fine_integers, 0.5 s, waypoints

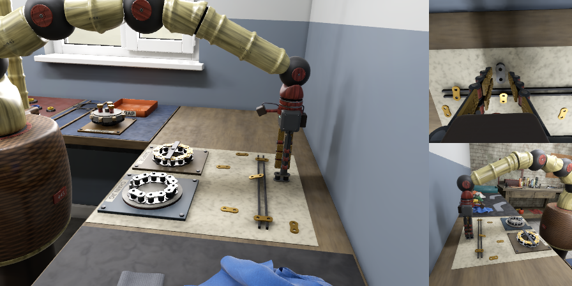R 837 161 850, 0 0 -100, 5 -100 0, 35. Base. Camera 749 -735 1261, -13 92 -37, 99 15 4
83726,16134,85048,-31370,-746,-64,3456,0,0,0

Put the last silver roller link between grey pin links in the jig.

83767,16163,83356,-31371,-749,-53,3455,72,2,0
